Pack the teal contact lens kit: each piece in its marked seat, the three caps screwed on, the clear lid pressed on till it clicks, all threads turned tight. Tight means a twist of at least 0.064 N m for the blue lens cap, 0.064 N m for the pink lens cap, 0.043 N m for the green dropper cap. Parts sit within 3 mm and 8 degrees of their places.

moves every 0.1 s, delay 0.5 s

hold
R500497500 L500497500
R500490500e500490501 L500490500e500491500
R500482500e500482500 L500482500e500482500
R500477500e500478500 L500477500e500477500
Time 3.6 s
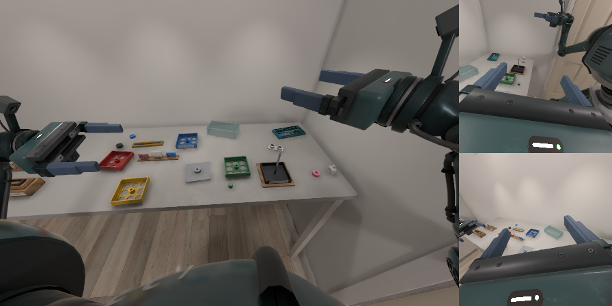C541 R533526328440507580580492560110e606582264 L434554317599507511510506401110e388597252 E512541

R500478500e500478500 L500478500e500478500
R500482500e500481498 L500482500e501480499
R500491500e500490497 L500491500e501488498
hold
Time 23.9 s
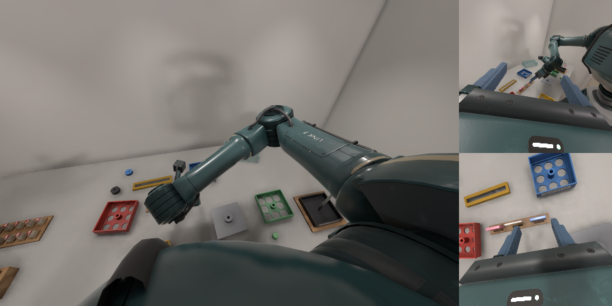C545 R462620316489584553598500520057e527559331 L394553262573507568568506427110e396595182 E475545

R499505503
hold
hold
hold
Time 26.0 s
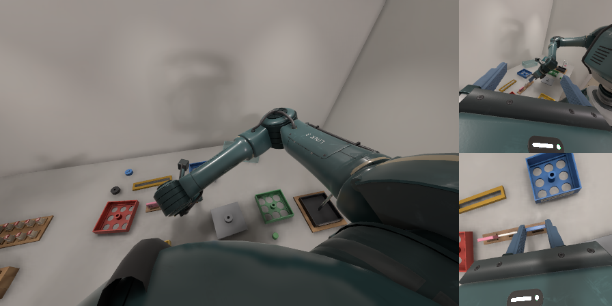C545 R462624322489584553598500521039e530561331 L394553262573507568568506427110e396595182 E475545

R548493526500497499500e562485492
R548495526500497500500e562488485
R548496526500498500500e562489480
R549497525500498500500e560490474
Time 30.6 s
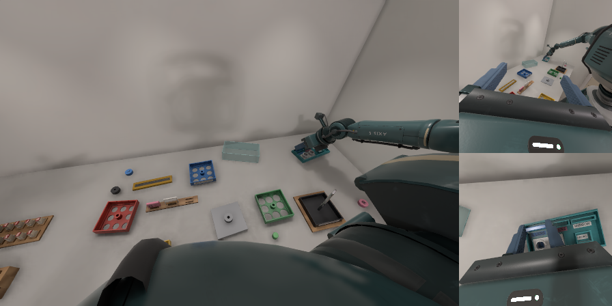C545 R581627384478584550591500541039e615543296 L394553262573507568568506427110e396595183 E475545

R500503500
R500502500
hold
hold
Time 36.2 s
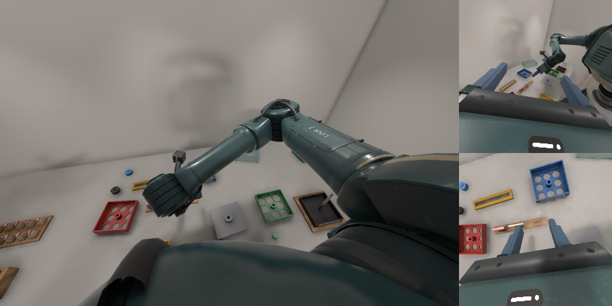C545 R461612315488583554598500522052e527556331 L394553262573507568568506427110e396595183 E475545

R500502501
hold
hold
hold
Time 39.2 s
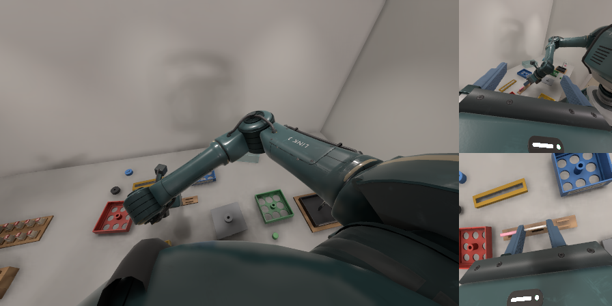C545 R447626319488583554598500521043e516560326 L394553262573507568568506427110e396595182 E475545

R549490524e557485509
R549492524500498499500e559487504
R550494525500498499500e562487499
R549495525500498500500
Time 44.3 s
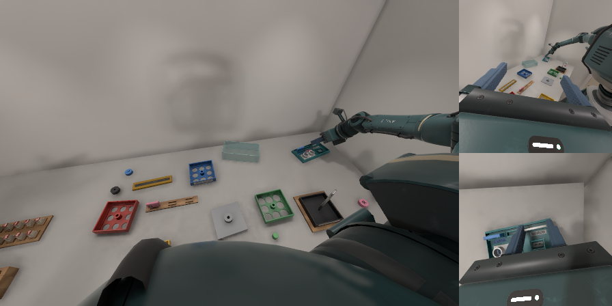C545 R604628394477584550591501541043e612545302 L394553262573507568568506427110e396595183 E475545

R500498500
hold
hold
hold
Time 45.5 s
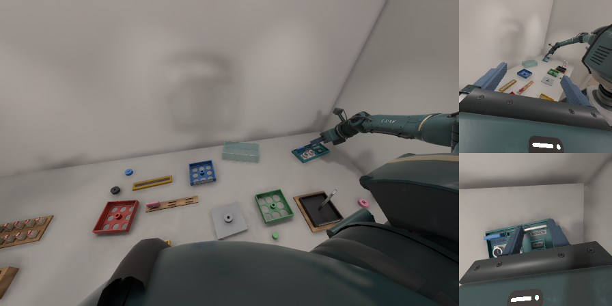C545 R604628394477584550591501542050e612545301 L394553262573507568568506427110e396595183 E475545

R449491476496488497500
R449492476496488497500
R450493476496488497500
R450495476495488497500
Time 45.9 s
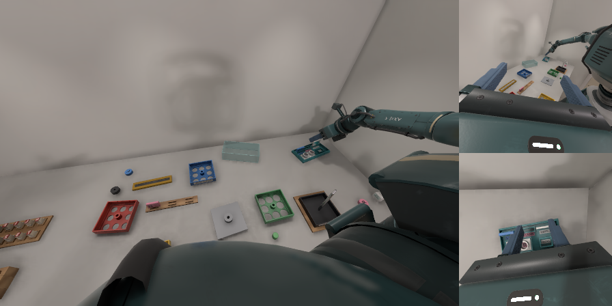C545 R597620391475585547589501545050e615543296 L394553262573507568568506427110e396595183 E475545

R449495476495488497500
R448495476496488497500
R450496476497488496500e489495518 Le500500501
R450496476497488496500e486493521
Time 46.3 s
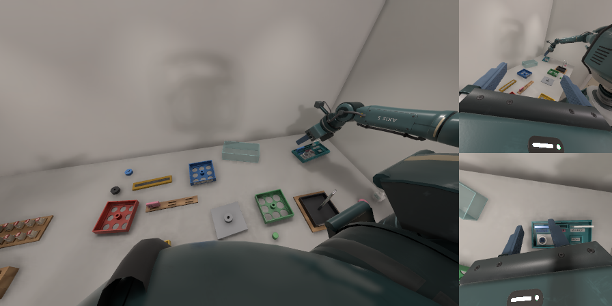C545 R576616381472588538581500559050e616542294 L394553262573507568568506427110e396595183 E475545

R450495477497488496500e483493524
R450498475496488496500e479494526
R449497476497488496500e475492528
R449497476497488496500
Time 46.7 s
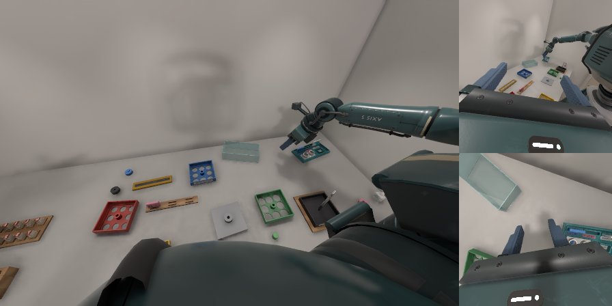C545 R555613371471591528569500572050e614542298 L394553262573507568568506427110e396595182 E475545

R450497476497488496500
R450498476497488496500
R450498476498488496500
R450498476498488496500
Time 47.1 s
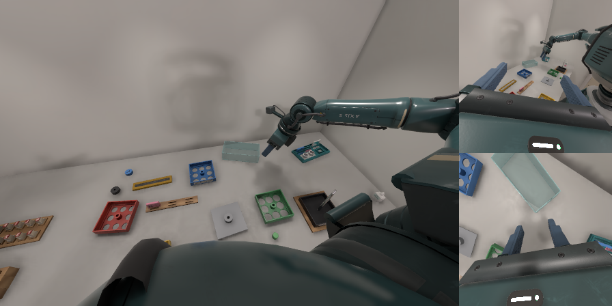C545 R534612361472594519556500583050e607539308 L394553262573507568568506427110e396595183 E475545

R450499476498488495500e452491524
R450499477499489495500
R450498477499489495500
R450499476499488496500
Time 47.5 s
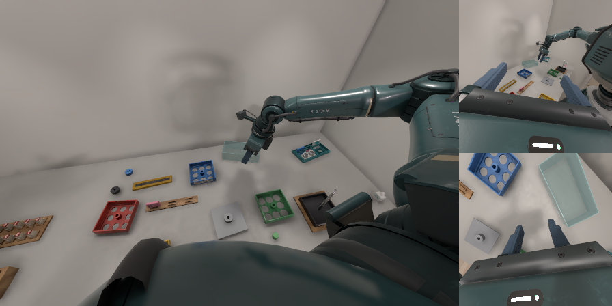C545 R512611351476596510540500592050e593536320 L394553262573507568568506427110e396595183 E475545

R451500477499488496500
R451500477499488495500
R451501477500488495500
R451502477500488495500e442501495
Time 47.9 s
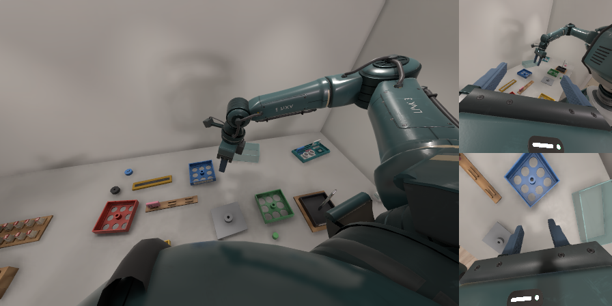C545 R491610341482598505524500597050e573533331 L394553262573507568568506427110e396595183 E475545

R451502477500488496500e441502490
R451503477500488496500
R452506478501489496500
R454507479501490496500
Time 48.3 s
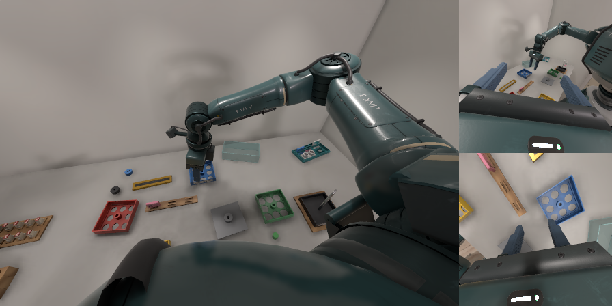C545 R470610332488599500507500600050e549533335 L394553262573507568568506427110e396595183 E475545

R464511483501493497500
R475515488
R487515495
R495512499
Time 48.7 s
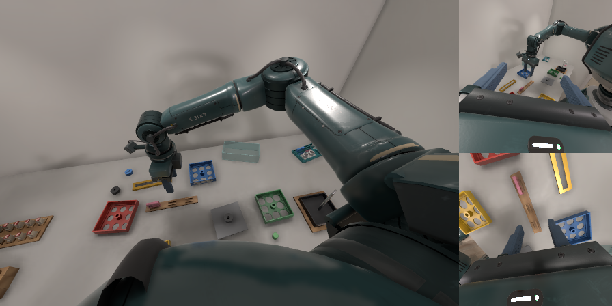C545 R450611322496600499489501599050e524535332 L394553262573507568568506427110e396595183 E475545

R499507500
hold
hold
hold
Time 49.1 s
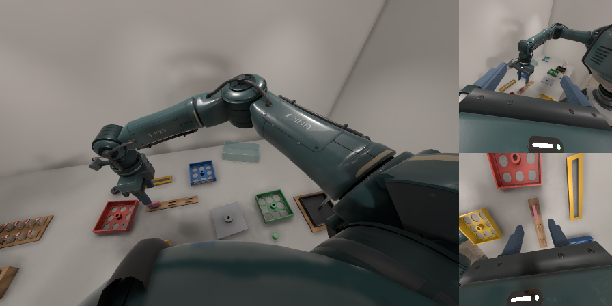C545 R434616315501600500479500598050e506540323 L394553262573507568568506427110e396595183 E475545

hold
R500500501500500500470
hold
hold
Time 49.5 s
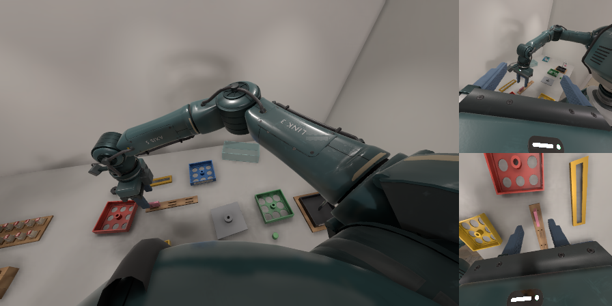C545 R432619315500600500479500598050e504542322 L394553262573507568568506427110e396595183 E475545

hold
hold
hold
R500502500
R500506500
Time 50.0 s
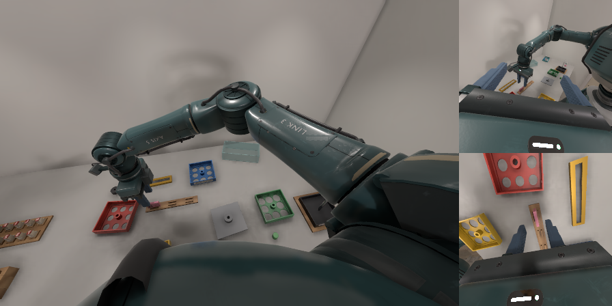C545 R433619315500600500479500598035e504542322 L394553262573507568568506427110e396595183 E475545

R500513501
R500519502500501500500
R500521501
R501517500
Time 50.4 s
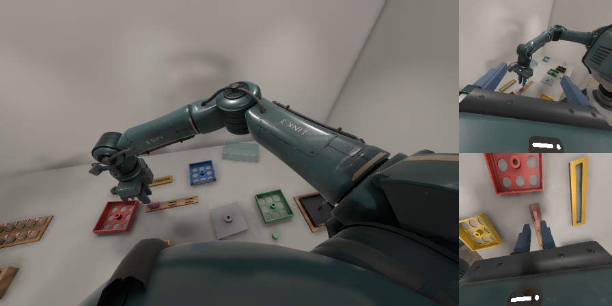C545 R433619315500600500479500598020e504542322 L394553262573507568568506427110e396595183 E475545

R500511500
R500507500
R500504500
hold
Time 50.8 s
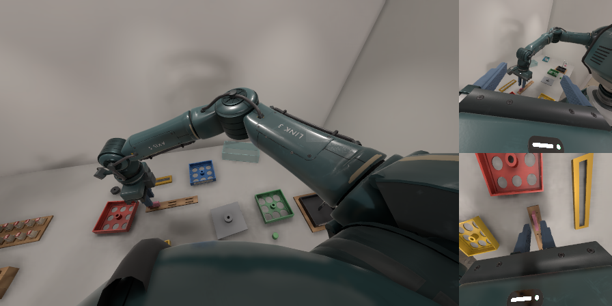C545 R433625315500600500480500598020e504545322 L394553262573507568568506427110e396595183 E475545

hold
hold
R500500500500500500495
hold
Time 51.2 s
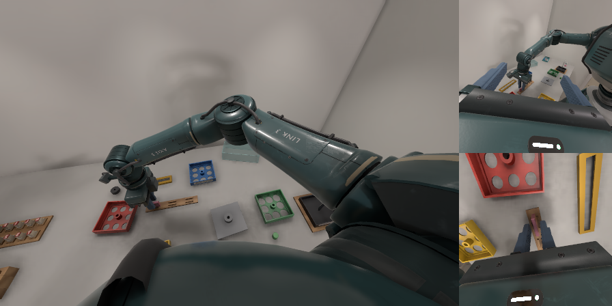C545 R433630315500600500480500598020e503549321 L394553262573507568568506427110e396595183 E475545

hold
R500500500500500500495
hold
R500500500500500500497
hold
R500500500500500500497
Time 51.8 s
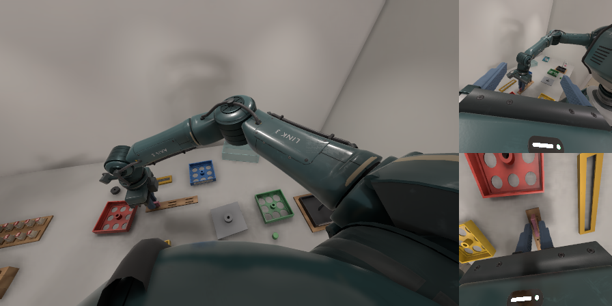C545 R433630315500600500480500598015e503549321 L394553262573507568568506427110e396595183 E475545

hold
hold
hold
hold
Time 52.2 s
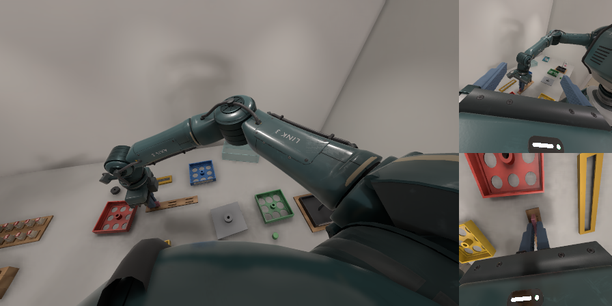C545 R433630315500600500480500598007e503549321 L394553262573507568568506427110e396595183 E475545

R500492500
R502483500
R511473505
R522469511500499500500
R535472517500498500500
R544481520500498500500
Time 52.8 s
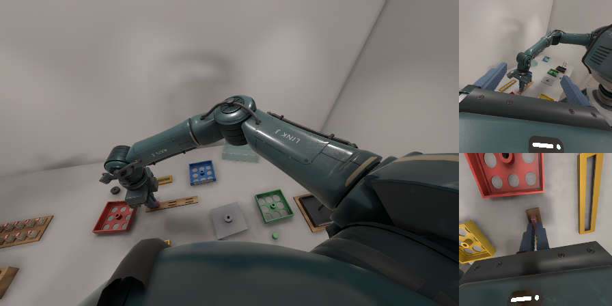C545 R433630315500600500480500598006e503549321 L394553262573507568568506427110e396595183 E475545

R549487523500498500500
R550490524500498500500e549485515
R551492524500498500500
R551493523499498499500
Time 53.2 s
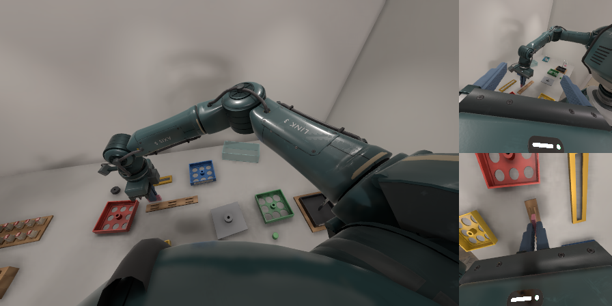C545 R437620318500600500479500598006e509542325 L394553262573507568568506427110e396595183 E475545

R551494524499498499500
R551496524500498499500
R551496524500498500500
R551496523500498500500e547497495
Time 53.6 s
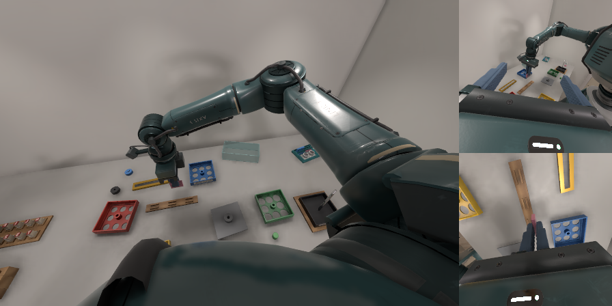C545 R457613327499600500476499597006e529535333 L394553262573507568568506427110e396595183 E475545

R551497523500498499500e545497492
R551498523500498499500e544498489
R551499524500498500500e544500486
R551498524500498500500
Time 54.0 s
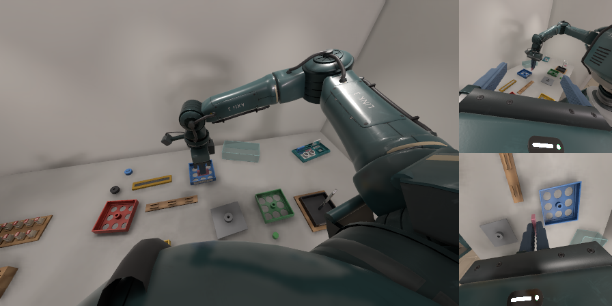C545 R479610336500600500474500596006e550532335 L394552262573507568568506427110e395595183 E475545

R551498524500498499500
R551499524500498499500
R551500524500498500500
R551500523500498500500
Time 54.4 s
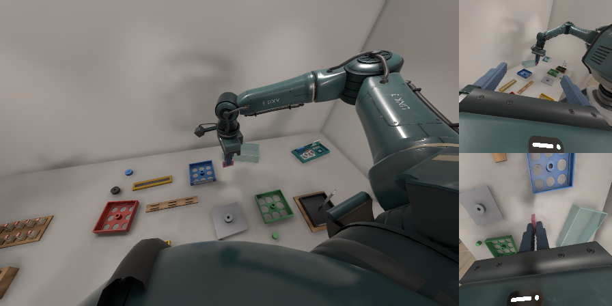C545 R500609346500600500471500596006e571532332 L394553262573507568568506427110e396595183 E475545

R551500523500498500500
R550501523500498499500e519501485
R551501524501497499500
R551501524
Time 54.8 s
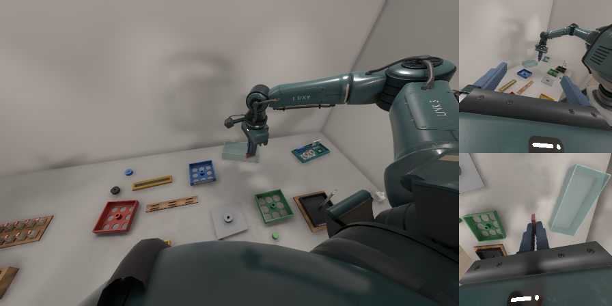C545 R522609356500600500468500595006e587533324 L394553262573507568568506427110e396595183 E475545

R551503523500498500500
R551504523500498500500
R550504524500498500500
R550506523500498500500
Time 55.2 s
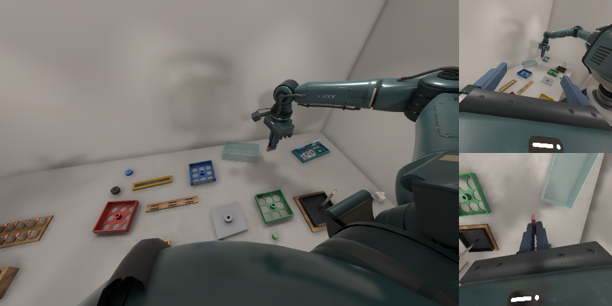C545 R543609365500600499465501594006e598535317 L394553262573507568568506427110e396595183 E475545

R549508523500498499500
R546510522501498499500e493502506
R536513518501498500500e491503509
R526516512
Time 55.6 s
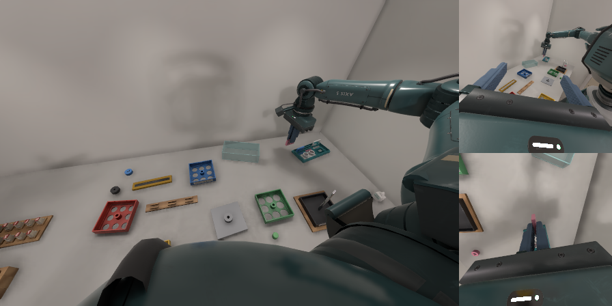C545 R565610375500600500462500592006e603537313 L394553262573507568568506427110e396595183 E475545

R513516506
R504512502
R500507501
hold
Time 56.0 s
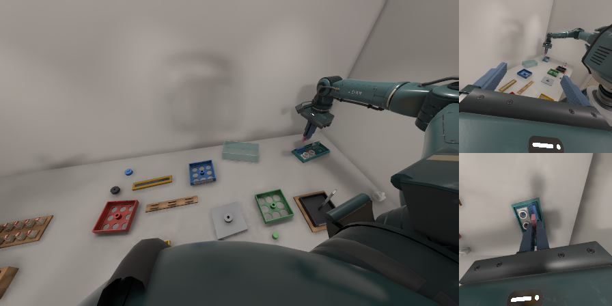C545 R586613385500600499459500591006e601539314 L394553262573507568568506427110e396595183 E475545

hold
hold
hold
hold
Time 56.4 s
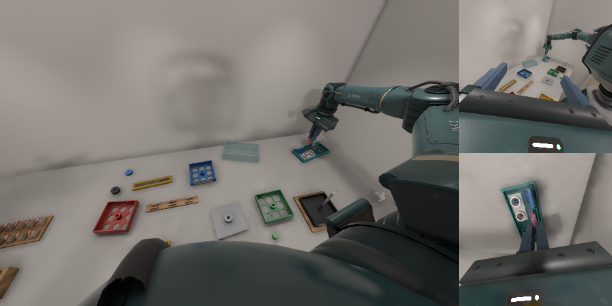C545 R593619388500600500458500591006e598541317 L394553262573507568568506427110e396595183 E475545

hold
R500504500
R501509500500500499500
R501516500
R500519500
R500517500
R500512501
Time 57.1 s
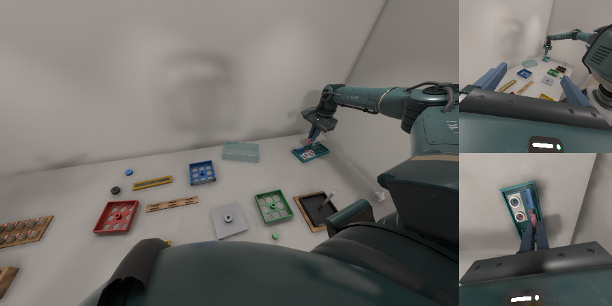C545 R593620388500600500458500591006e598541317 L394553262573507568568506427110e396595183 E475545

R500508501
R500508500
R500505500
R500503500
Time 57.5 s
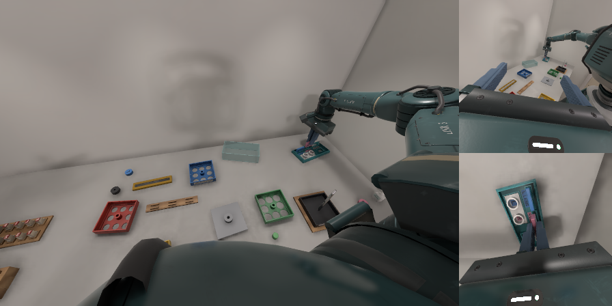C545 R593626388501600500458500591006e597544318 L394553262573507568568506427110e396595183 E475545

hold
hold
R500501500500500499509
R500499500
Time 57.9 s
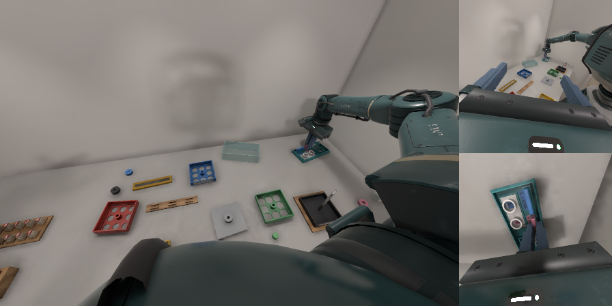C545 R593630388501600500458500591006e595546319 L394553262573507568568506427110e396595183 E475545

hold
hold
hold
hold
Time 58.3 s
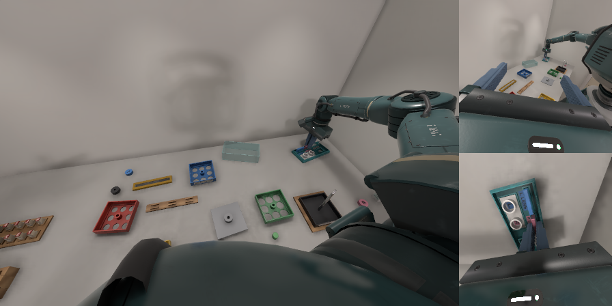C545 R593630388500600500458500591006e595546319 L394553262573507568568506427110e396595183 E475545

hold
hold
R501491499
R501483498500503501500
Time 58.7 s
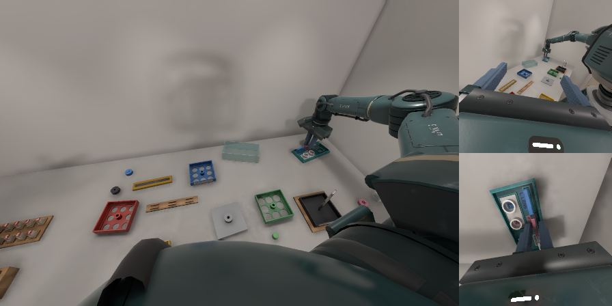C545 R593630388501600500458501591015e595546319 L394553262573507568568506427110e396595183 E475545

R503479492499514502500
R505481485498525504500
R507485479499533506500
R508489476500537507500
R509491475500539507500
R510493475501539507500
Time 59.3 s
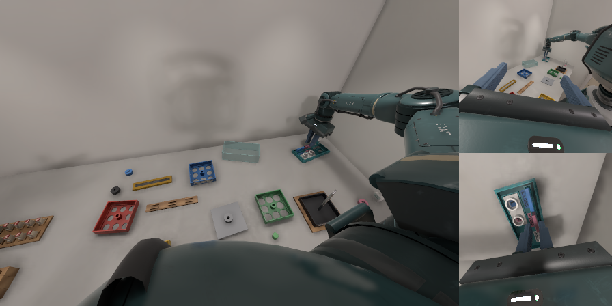C545 R593625388500600500462500592015e597544318 L394553262573507568568506427110e396595183 E475545

R510495475501538506500
R511496476502538506500
R511496476503539505500e520506458
R511497476504539505500e518508455
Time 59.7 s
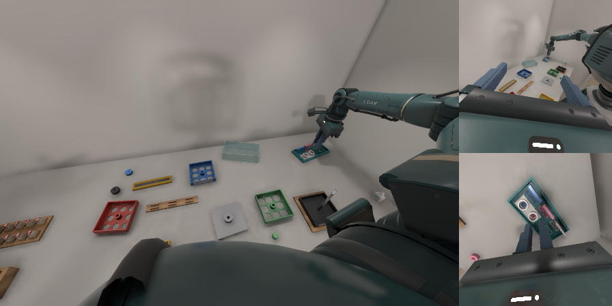C545 R596619379492600501510500600015e606541309 L394553262573507568568506427110e396595183 E475545

R512497476505539504500e515510455
R513498476505539503500
R513499476506539503500
R514499475506538502500e506506459
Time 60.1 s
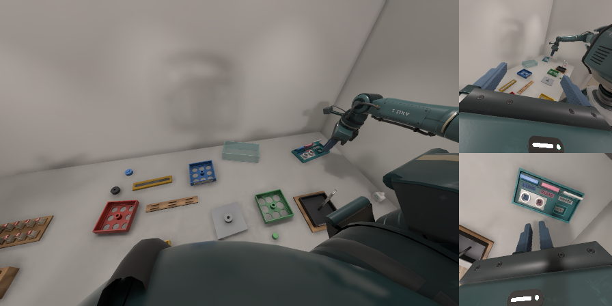C545 R600617368486599510561500579015e617542293 L394553262573507568568506427110e396595183 E475545

R515499475506538501500
R515499475506539500500
R516500475506539499500e500504472
R516500474506539498500e499506475
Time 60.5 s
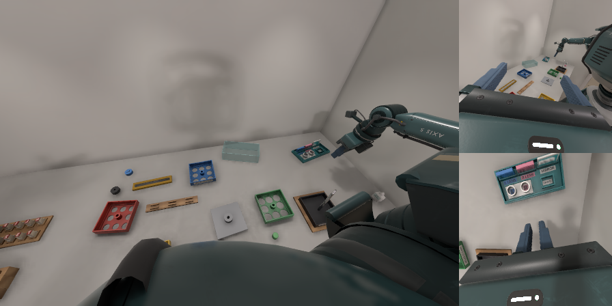C545 R605616358491596525594500534015e623546274 L394553262573507568568506427110e396595183 E475545

R516500473506539497500e498506481
R516501472505539496500e498506486
R517501472505539496500e498507490
R517502472504539496500e499506494
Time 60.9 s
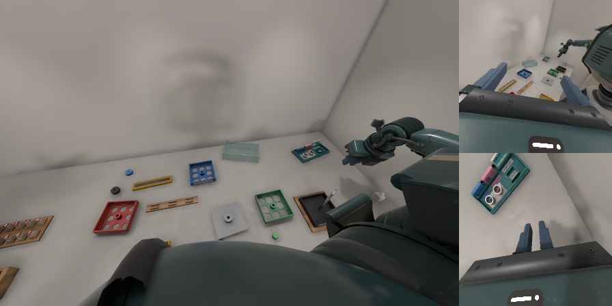C545 R611615347508593535598500479015e625547259 L394553262573507568568506427110e396595183 E475545

R516503471503538495500e499506500
R515504472502536494500e499507505
R515506477502528495500
R514508482501519497500
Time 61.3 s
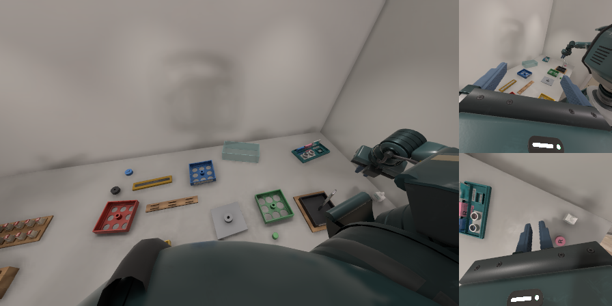C545 R618615336531590531571499430015e624550250 L394553262573507568568506427110e396595183 E475545

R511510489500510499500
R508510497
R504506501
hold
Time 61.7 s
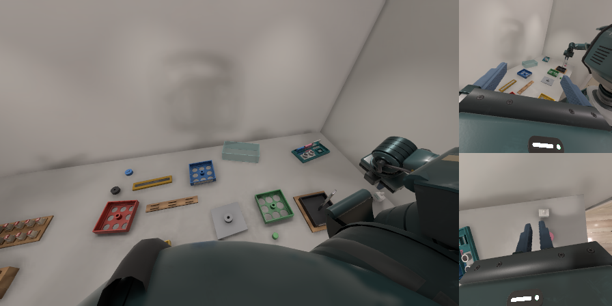C545 R625617324551585513526500403015e624553248 L394553262573507568568506427110e396595183 E475545

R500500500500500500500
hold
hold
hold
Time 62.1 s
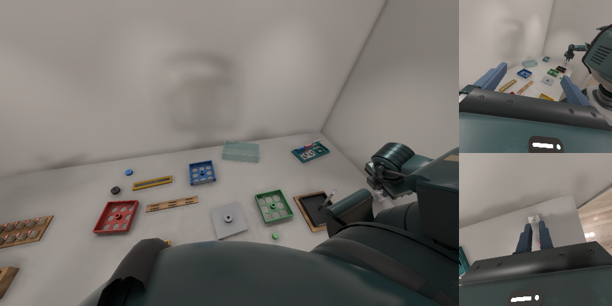C545 R629621320553584507514500401015e624553248 L394553262573507568568506427110e396595183 E475545

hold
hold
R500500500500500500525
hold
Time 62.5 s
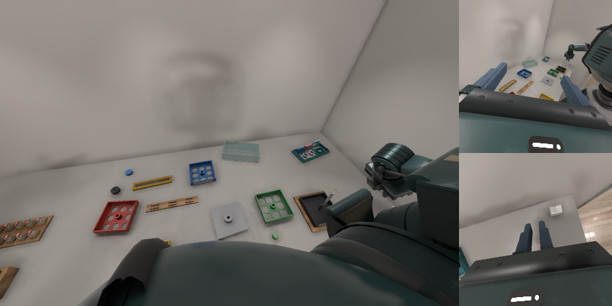C545 R629621320553584507514500401015e624553248 L394553262573507568568506427110e396595183 E475545

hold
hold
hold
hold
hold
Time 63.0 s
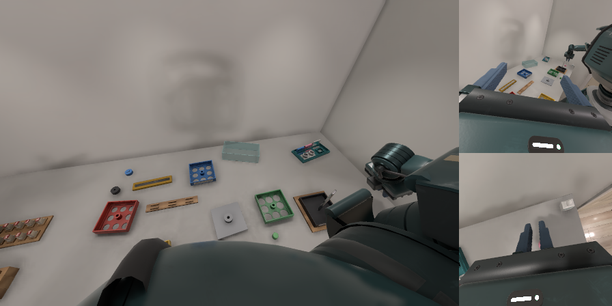C545 R629621320553584507514500401015e624553248 L394553262573507568568506427110e396595183 E475545

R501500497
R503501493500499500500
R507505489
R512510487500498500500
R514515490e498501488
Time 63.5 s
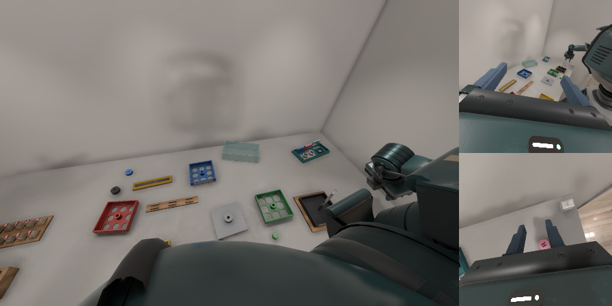C545 R629621320553584507514500401040e624553248 L394553262573507568568506427110e396595183 E475545

R513518496e499504495
R510516500e499506502
R507511502e500503503
R504506501
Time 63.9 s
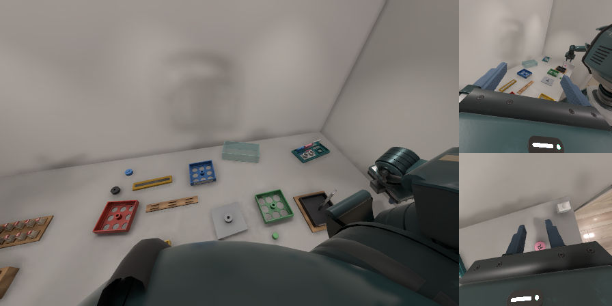C545 R631622317553584508515500401040e623553245 L394553262573507568568506427110e396595183 E475545

R502504500
R501502500
hold
hold
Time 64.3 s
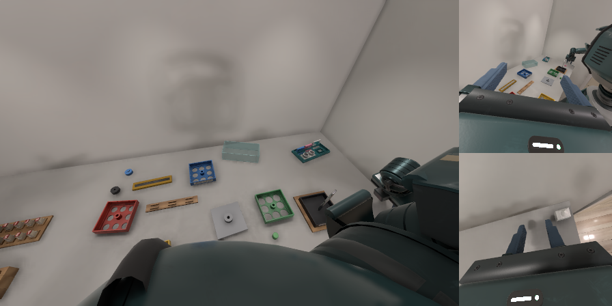C545 R636629315553584508516500401040e623554243 L394553262573507568568506427110e396595183 E475545

R500500500
R500500500500500500481
hold
hold
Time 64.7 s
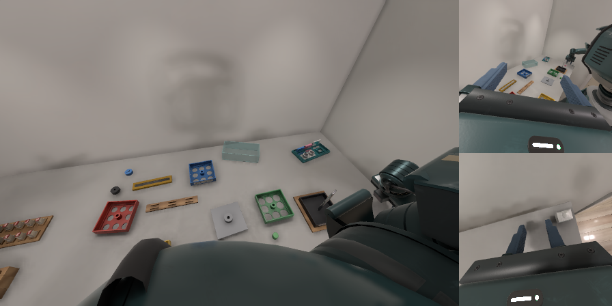C545 R637630316553584509516500401040e623554243 L394553262573507568568506427110e396595183 E475545

hold
hold
hold
R500494500500500500519
R500487498
